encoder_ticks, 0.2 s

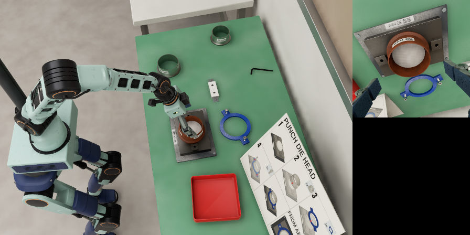R joints 31 32 45 116 -52 28 44, 554 50 118, 35 4 -94, -9 100 1, 125. Torso joints 340. Base. Camera 561 -768 1446, -4 53 -85, 100 -5 -8
2405,2411,2559,3369,1459,2365,2549,125,340,0,0,2048

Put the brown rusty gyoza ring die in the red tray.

2372,2430,2524,3367,1432,2352,2576,115,340,0,0,2048
